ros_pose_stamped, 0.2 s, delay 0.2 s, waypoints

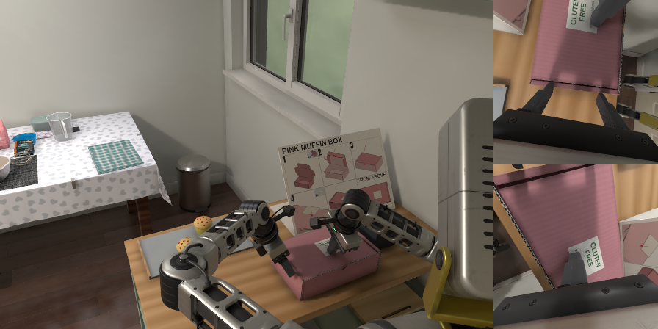R 538 -56 968, 32 3 -95, 94 11 32, 0. L 533 92 963, 7 -43 -90, -99 -10 -3, 80. Base. Camera -228 398 1711, 85 -22 -48, -25 -97 0
right_pose: {position: {x: 0.5378, y: -0.0555, z: 0.9675}, orientation: {x: 0.657, y: 0.737, z: 0.121, w: 0.109}}
right_gripper: {position: 0.0000}
left_pose: {position: {x: 0.5329, y: 0.0922, z: 0.9630}, orientation: {x: 0.722, y: -0.654, z: 0.177, w: 0.140}}
left_gripper: {position: 0.0804}
base: {forward: 0.0000, left: 0.0000, turn_left: 0.000}

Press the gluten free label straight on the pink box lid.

right_pose: {position: {x: 0.5635, y: -0.0364, z: 0.9675}, orientation: {x: 0.662, y: 0.732, z: 0.116, w: 0.108}}
left_pose: {position: {x: 0.5313, y: 0.0928, z: 0.9523}, orientation: {x: 0.724, y: -0.654, z: 0.161, w: 0.147}}
left_gripper: {position: 0.0808}
base: {forward: -0.0001, left: 0.0000, turn_left: 0.000}
